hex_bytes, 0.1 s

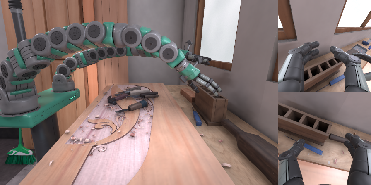R 286 175 662, 71 70 5, 27 -22 -94, 108, tips 0 -63 146, 12 62 148, -12 62 147. L 344 59 829, 78 21 -59, -57 -14 -81, 28, tips 0 23 145, 12 -22 147, -12 -22 146. Camera 333, 0 26 96, 100 1 0

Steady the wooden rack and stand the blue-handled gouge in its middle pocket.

7ED7D77E88157EA7070008007E980180080E8028008318017C27C87EF83E7CE7CAC6C800800800800800800800800800
